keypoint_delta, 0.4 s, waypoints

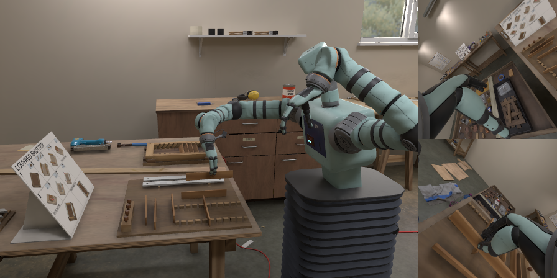R 12 510 1302, 0 100 0, 13 0 -99, 1, tips 13 31 104, 19 45 105, 6 45 106. L 242 241 948, 0 100 0, 89 -1 46, 81, tips 13 10 103, 18 -89 104, 3 -90 105. Base. Camera 1441, 0 28 96, 100 0 0

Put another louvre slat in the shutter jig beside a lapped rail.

R500502681491499451476493462t501512496i499495498m499494497 L500499501 B500500500
